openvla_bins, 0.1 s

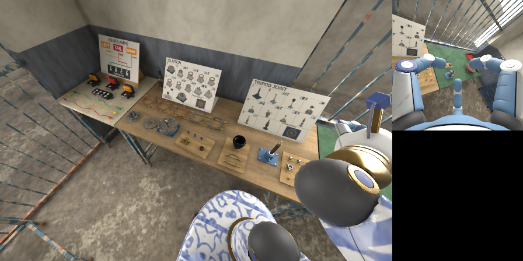R 382 19 285, 87 -21 45, 48 61 -63, 47, tips 0 -32 133, 27 16 132, -27 16 132. Base. Camera 1583, 0 -59 -81

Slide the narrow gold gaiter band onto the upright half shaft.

129 117 129 126 133 122 86 128 128 128 128 128 128 128 128 128 128 128 128
